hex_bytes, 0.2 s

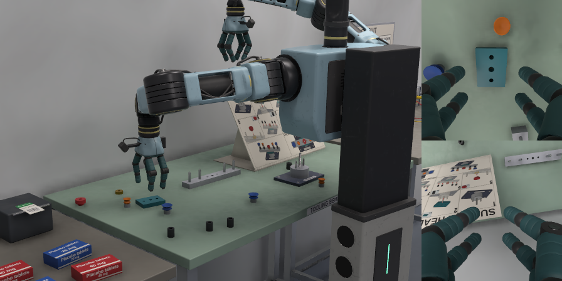R 81 229 2012, 0 100 0, -80 0 -60, 27, tips 19 -21 131, 19 21 131, -19 21 131, -19 -21 131. L -169 535 1620, 0 100 1, -54 -1 84, 61, tips 19 39 131, 19 -39 131, -19 -39 131, -19 38 131. Base. Camera 602, 0 25 97, 100 0 0

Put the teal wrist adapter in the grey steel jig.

800800800800800800C2280080080080080080080080080080080080080480288380581280172D800800800800800800800800800800800800800800800
